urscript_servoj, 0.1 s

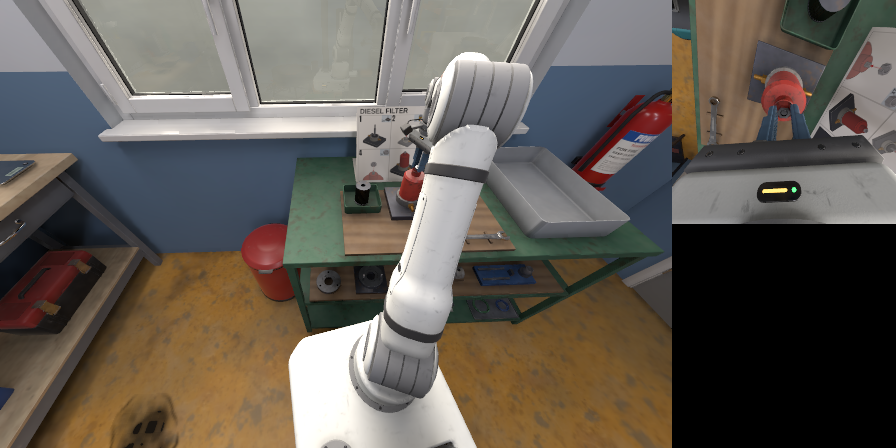R joints 30 28 84 0 68 -132, 559 -293 194, 0 0 -100, 98 20 0, 18. Torso joints 432. Camera -1 132 640, 63 -16 -76, -24 -97 0
servoj([0.5310, 0.4820, 1.4651, -0.0007, 1.1885, -2.3022])
rq_move(212)
set_torso([0.432])

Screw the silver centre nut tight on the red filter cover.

servoj([0.5298, 0.4832, 1.4639, -0.0033, 1.1897, -1.8634])
rq_move(228)
